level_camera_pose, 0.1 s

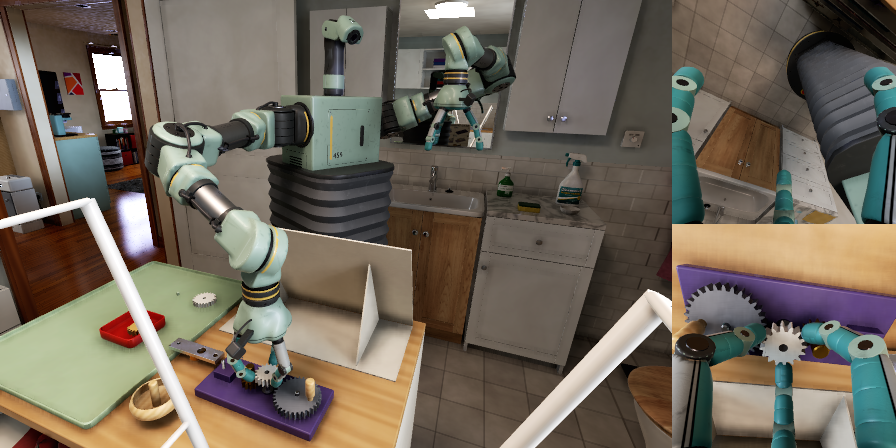R -114 461 504, 0 100 1, -72 0 70, 39, tips 0 -27 146, 23 13 147, -25 14 146. L 307 121 992, 0 100 0, -78 0 -62, 142, tips 0 82 147, 71 -41 147, -71 -41 147. Base. Camera 526, 1 34 94, 100 -2 0
R471615376500600501428500570039t500500500i500500500m500500500 L577530498500600500422500438142t500500500i500500500m500500500 B500500500

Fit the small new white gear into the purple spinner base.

R472616376501600499428501570024t500505499i492495497m508497497
